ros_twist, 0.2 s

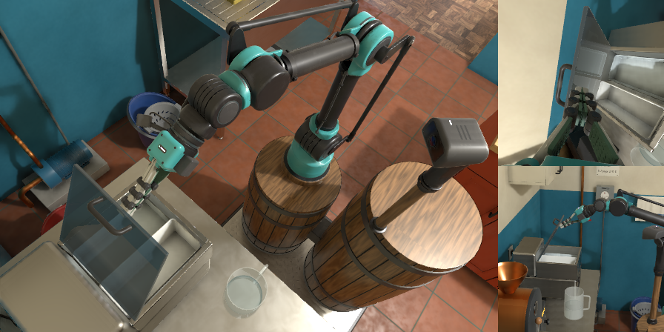R 296 659 438, 5 84 -54, 1 -55 -84, 0. Camera 4 754 1066, 26 -44 -86, -75 -65 11

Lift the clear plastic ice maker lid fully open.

twist: {linear: {x: 0.000, y: 0.152, z: 0.070}, angular: {x: 0.00, y: 0.00, z: 0.00}}
gripper: {position: 0.000}
